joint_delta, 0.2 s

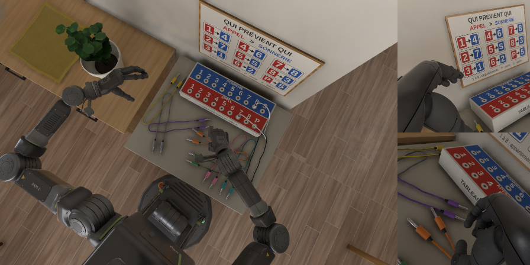R joints 66 14 -71 96 52 -66 39, 461 107 83, -13 17 -98, 77 64 0, 11, tips 17 29 106, 17 65 108, 6 43 74, -10 40 66, -21 39 60. L joints 129 111 -123 107 136 -33 -32, 425 443 227, 46 -54 -71, -83 2 -55, 96, tips 15 12 123, 21 -106 124, 4 -106 125, -13 -107 122, -28 -104 102. Torso joints 272. Base. Camera 339 71 1050, 12 10 -99, 64 -77 0

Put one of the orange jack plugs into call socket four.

R433513514525451539600501t500500500i500500500m500500500r500500499l500500500 L500500500500500500500500 B500500500
